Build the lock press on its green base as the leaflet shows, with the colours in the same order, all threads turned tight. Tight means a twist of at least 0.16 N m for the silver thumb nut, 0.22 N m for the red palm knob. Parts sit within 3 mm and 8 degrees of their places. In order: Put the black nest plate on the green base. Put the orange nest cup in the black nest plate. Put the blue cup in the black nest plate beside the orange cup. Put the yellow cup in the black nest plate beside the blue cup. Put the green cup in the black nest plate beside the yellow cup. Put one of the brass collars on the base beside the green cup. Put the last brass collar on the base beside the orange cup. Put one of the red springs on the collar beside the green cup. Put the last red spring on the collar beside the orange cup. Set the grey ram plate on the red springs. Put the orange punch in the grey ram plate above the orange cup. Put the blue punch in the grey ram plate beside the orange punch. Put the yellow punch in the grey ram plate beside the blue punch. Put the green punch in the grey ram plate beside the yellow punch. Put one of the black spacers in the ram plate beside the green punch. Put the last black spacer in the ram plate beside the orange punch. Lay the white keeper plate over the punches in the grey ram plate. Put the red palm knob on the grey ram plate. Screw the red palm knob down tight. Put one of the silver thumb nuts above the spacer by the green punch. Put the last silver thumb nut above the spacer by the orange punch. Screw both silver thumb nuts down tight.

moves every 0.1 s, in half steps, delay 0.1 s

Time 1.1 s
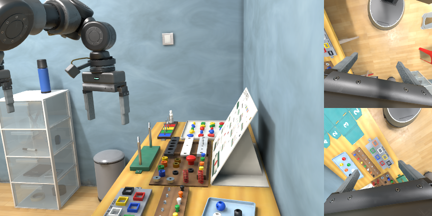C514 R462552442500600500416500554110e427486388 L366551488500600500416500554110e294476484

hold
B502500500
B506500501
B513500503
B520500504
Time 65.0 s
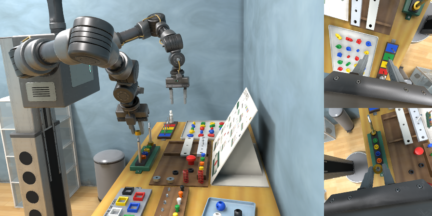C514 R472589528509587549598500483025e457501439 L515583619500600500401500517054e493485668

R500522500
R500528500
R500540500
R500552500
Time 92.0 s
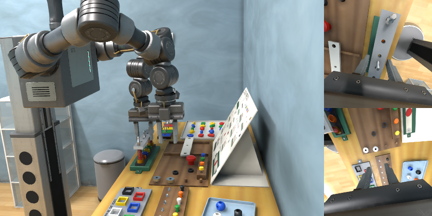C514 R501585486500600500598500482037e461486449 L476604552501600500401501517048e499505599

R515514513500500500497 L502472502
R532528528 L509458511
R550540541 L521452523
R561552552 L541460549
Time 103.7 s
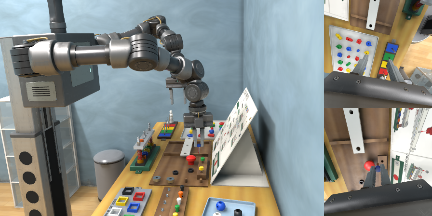C514 R529607534501600499600499499014e483511500 L515583619500600500401500517054e494487670

R396466524500508502500
R392464526500510502500
R392466528500510502500
R394466526500508502500e494460494
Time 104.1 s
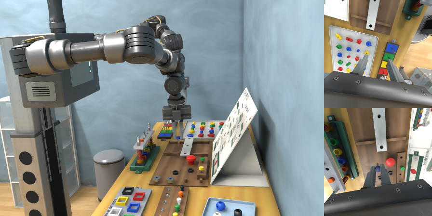C514 R508599538501600500600499493014e482505489 L515583619500600500402500517054e494487670

R392466526500508502500e496456508
R394466524500510502500e495462512
R408474523500508502500e499482514
R427486518500506502500e501492518
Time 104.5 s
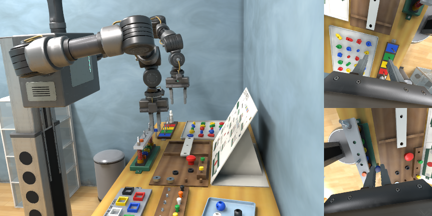C514 R486592544501600500599499486014e481497489 L515583619500600500401500517054e494488670

R455502511
R478514507500502502500
R492514502
hold
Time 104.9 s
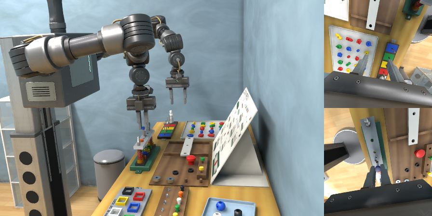C514 R476591547500600500599500484014e481497492 L515583619500600500401500517054e494488670

hold
hold
R500500502
R500504502
R500510502
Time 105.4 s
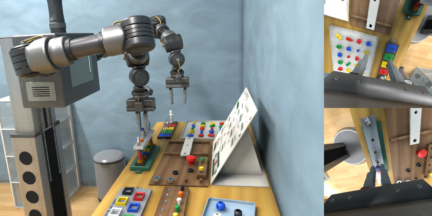C514 R475592547500600500599500483014e482498492 L515583619500600500402500517054e494488670

R500518500
R500528500
R500536500
R500532500
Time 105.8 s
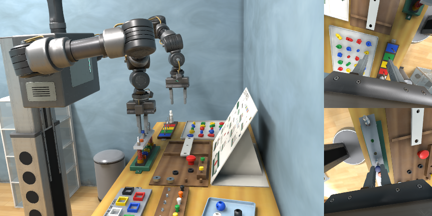C514 R476596547500600500599500483014e482501493 L515583619500600500401500517054e494487670

R500522500
R500512500
hold
hold
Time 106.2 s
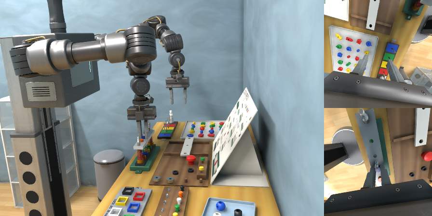C514 R476601547500600500599500483014e483506493 L515583619500600500401500517054e494487670

R500500500500502500510
hold
R498500498500500500500
hold
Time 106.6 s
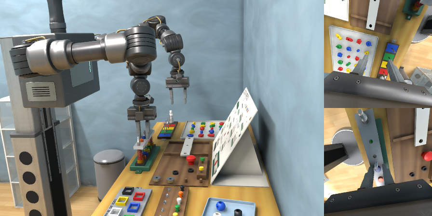C514 R476601547500600500598500483024e483506493 L515583619500600500401500517054e494488670

R500498500
R500486500
R502474500
R506464494
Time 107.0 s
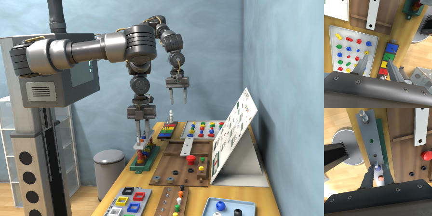C514 R476600547500600500599500483024e482505493 L515583619500600500401500517054e494488670

R515464485
R536482468
R557506451
R574522436
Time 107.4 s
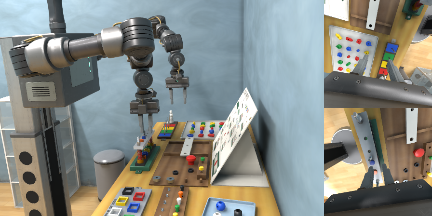C514 R481594542500600500599500483024e481500489 L515583619500600500401500517054e494488670

R582528431
R584530429
R584528429e490508461
R582528429
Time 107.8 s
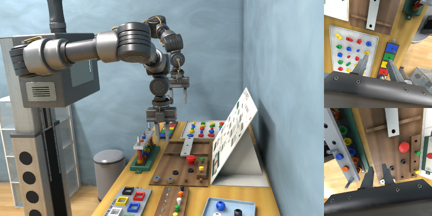C514 R498600528499600500599501483024e479503478 L515583619500600500401500517054e494488670

R582528429500500498503
R582528429
R584530429
R578526435
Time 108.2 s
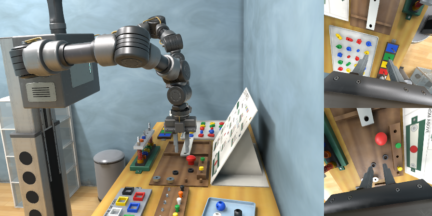C514 R515606513500600500599500483027e478507474 L515583619500600500401500517054e493488670

R570524442
R551516459
R531510476
R513504489
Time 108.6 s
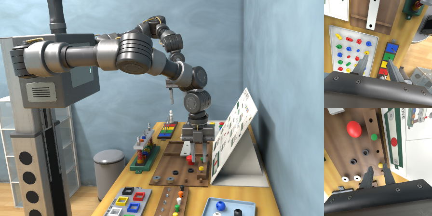C514 R528610502500600500599500483027e479511476 L515583619500600500401500517054e493488670

hold
hold
hold
R500512500
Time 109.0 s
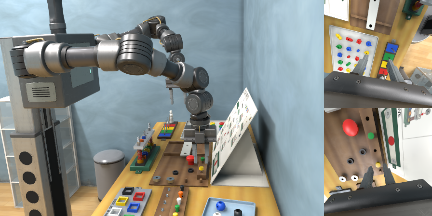C514 R529611501500600500599500483027e480512477 L515583619500600500401500517054e494488670

R500524500
R500532500
R500528500
R500518500
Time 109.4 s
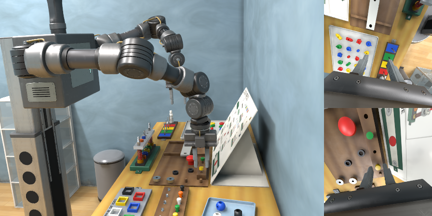C514 R529616501500600500599500483027e480515478 L515583619500600500402500517054e494488670

hold
hold
R498498500500500500472
hold
R500500500
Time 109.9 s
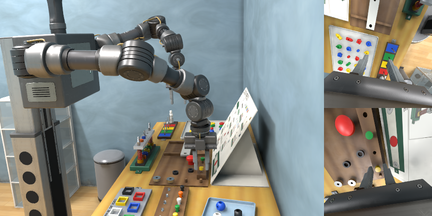C514 R529617501500600500599500483027e480517478 L515583619500600500402500517054e494488670

hold
hold
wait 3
R500486500
R500472500
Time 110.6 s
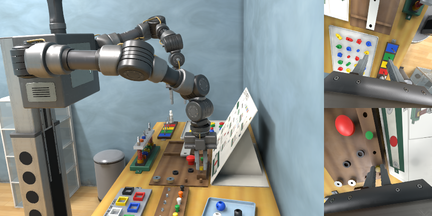C514 R529617501500600500599500483014e480517478 L515583619500600500401500517054e494488670

R498460500
R494458506
R479462523
R459468544
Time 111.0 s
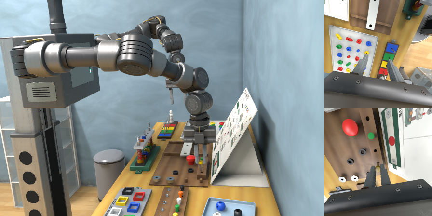C514 R528610501500600500599500483014e479511477 L515583619500600500401500517054e494488670

R440472561
R427470574
R421470581
R423470582
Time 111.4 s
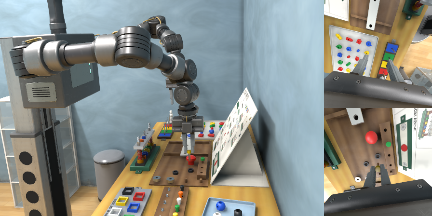C514 R517604513501600500599499483014e479506475 L515583619500600500401500517054e494488670

R421470583
R421470581
R423470582e509478549
R423470580
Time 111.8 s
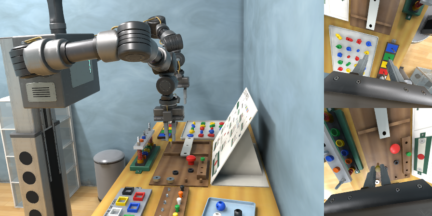C514 R501598530501600500599499483014e480502480 L515583619500600500401500517054e494488670

R423470582
R423472580e506470572
R434478570e502462572
R445488555e500476560
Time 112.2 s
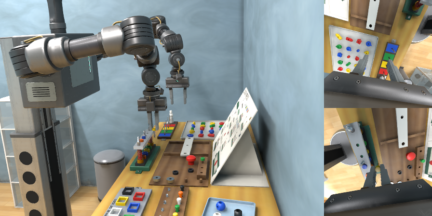C514 R485591547501600500599499483014e481497492 L515583619500600500401500517054e494488670

R466502534e500498540
R483514515
R494514504
hold
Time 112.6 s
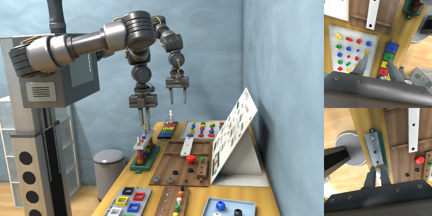C514 R477591556500600500599500483014e482495502 L515583619500600500401500517054e494488670

R500500500
hold
R500500500
R502508500
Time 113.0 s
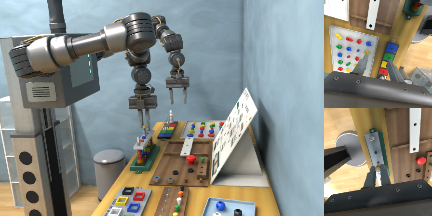C514 R477592556500600500599500483014e482496502 L515583619500600500402500517054e494488670

R502518500
R500528500
R500534502
R500534500
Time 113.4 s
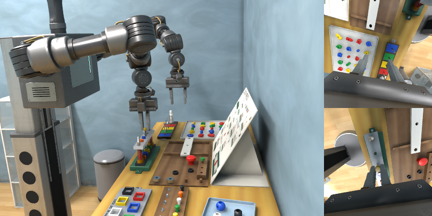C514 R477595556500600500599500483014e482498502 L515583619500600500401500517054e494488670

R500528500
R500516500
hold
hold
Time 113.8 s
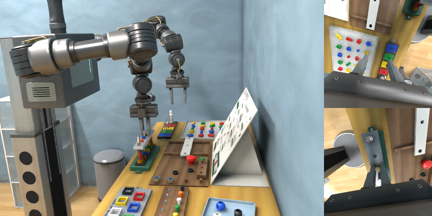C514 R477601556500600500599500483014e483503503 L515583619500600500401500517054e494488670

R500500500500500500510
hold
hold
hold
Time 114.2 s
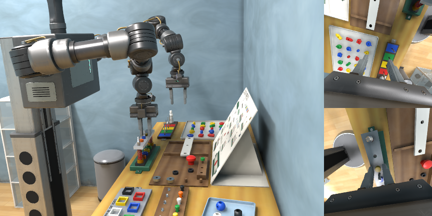C514 R477601556500600500599500483024e483503503 L515583619500600500401500517054e494488670

R500492500
R500480500
R502464498
R504448496
R517452487
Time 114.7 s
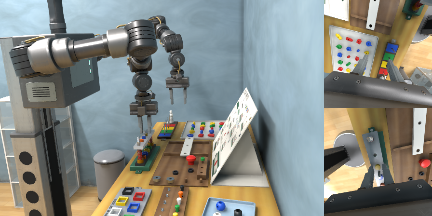C514 R477597556500600500599500483024e482500502 L515583619500600500401500517054e494488670

R537472476
R560498464
R579522453
R587536445
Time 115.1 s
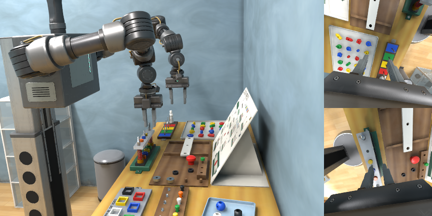C514 R485591551500600500599500483024e481495497 L515583619500600500401500517054e494488670

R590538443
R592538443e501520482
R591538445
R591538445500500498503
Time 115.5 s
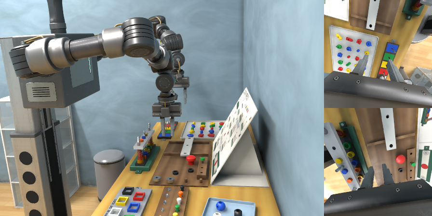C514 R503599540499600500599501483024e482500491 L515583619500600500401500517054e494488670

R592540443
R589538445
R583534451
R566526462
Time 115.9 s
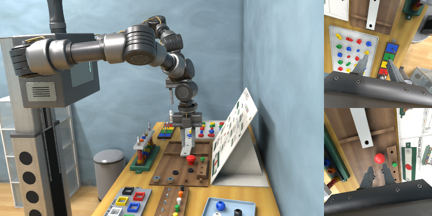C514 R522607528499600500599501483027e482507491 L515583619500600500401500517054e494488670

R546518475
R525510487
hold
hold
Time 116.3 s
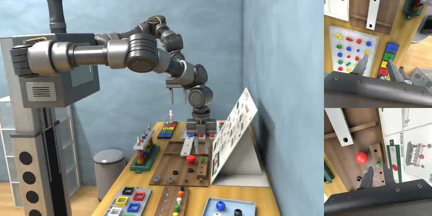C514 R533611522500600500599500483027e483512496 L515583619500600500402500517054e494488670

hold
hold
R500512500
R500524500
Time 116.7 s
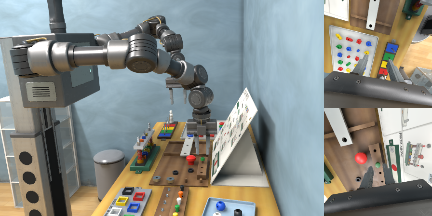C514 R533611522500600500599500483027e483513496 L515583619500600500402500517054e494488670

R500530500
R500526500e502530506
R498518500e502524502
Re502512500
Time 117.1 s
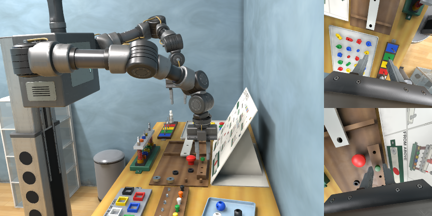C514 R533617522500600500599500483027e483517497 L515583619500600500401500517054e494487670

hold
hold
R500500502
R500500502500500500473
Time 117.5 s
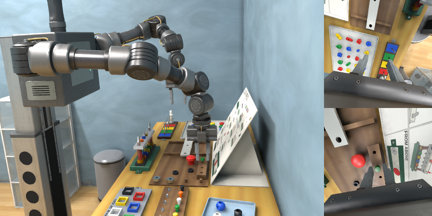C514 R533617521500600500599500483027e483519497 L515583619500600500401500517054e494487670

hold
hold
hold
hold
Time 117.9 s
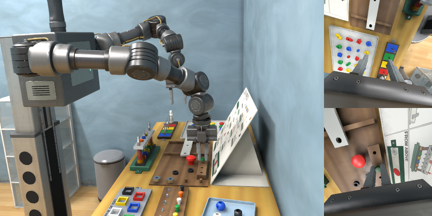C514 R533617522500600500599500483014e483519498 L515583619500600500401500517054e494487670

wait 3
R500488500
R500474500
R500462500
R496458502
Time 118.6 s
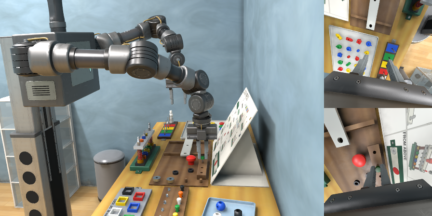C514 R533615522500600500599500483014e483517497 L515583619500600500401500517054e494487670

R479460513
R460466530
R439470546
R426470560
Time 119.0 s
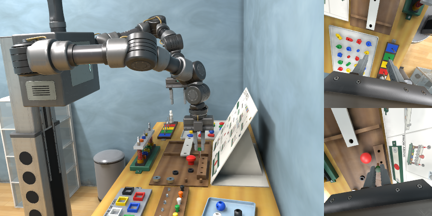C514 R529607525500600500599500483014e483510493 L515583619500600500401500517054e494487670

R418470565
R416470565
R414470567
R416470567
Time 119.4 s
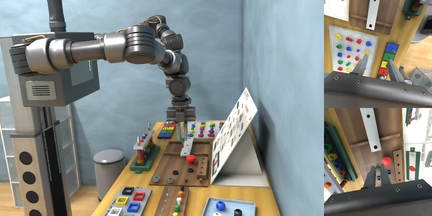C514 R513601538501600500599499483014e482505492 L515583619500600500401500517054e494487670

R416470567
R418470565e497468546
R416470563e495462552
R418472561e495470554
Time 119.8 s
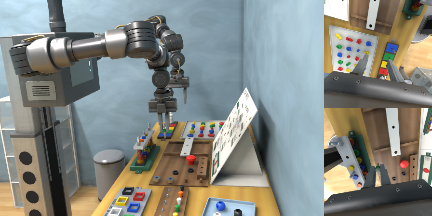C514 R495595552501600500599499483014e482500498 L515583619500600500402500517054e494488670

R431478554
R445488541
R466504526
R485514513
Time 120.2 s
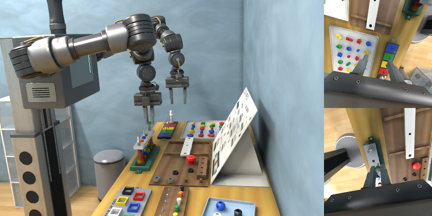C514 R481590563500600500599500483014e482496508 L515583619500600500401500517054e493488670

R496514504
hold
hold
hold
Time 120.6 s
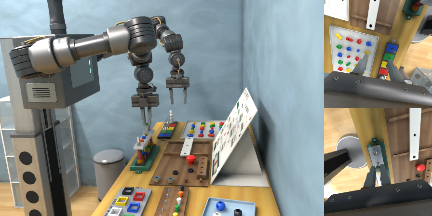C514 R479592565500600500599500483014e482498510 L515583619500600500402500517054e493488670

R500508500
R500518500
R500530500
R500534500
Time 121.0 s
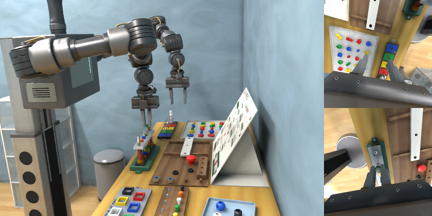C514 R479595565500600500599500483014e482499510 L515583619500600500402500517054e493488670

R500532500
R500526500
R500514500
hold
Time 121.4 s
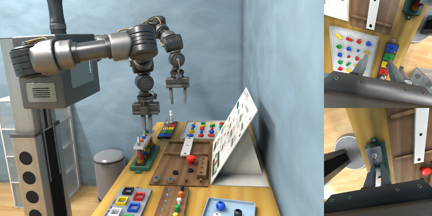C514 R479601565500600500599500483014e483504511 L515583619500600500401500517054e493488670

hold
hold
R500500500500500500510
hold
hold
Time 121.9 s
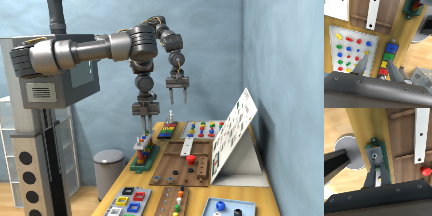C514 R479601565500600500599500483021e483505511 L515583619500600500401500517054e493488670

hold
R500494500
R500482500
R502470496
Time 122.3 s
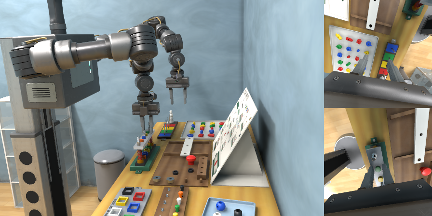C514 R479600565500600500599500483024e483505511 L515583619500600500401500517054e493488670

R507462490
R517472479
R532496460
R549516443500500500503
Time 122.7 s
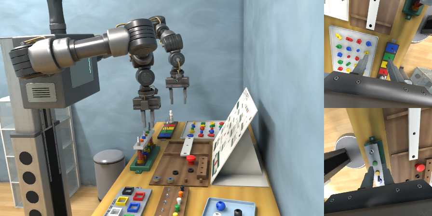C514 R481594562500600500599500483024e482500508 L515583619500600500401500517054e493488670

R560530429
R563536422500500500505
R559538413
R551538411
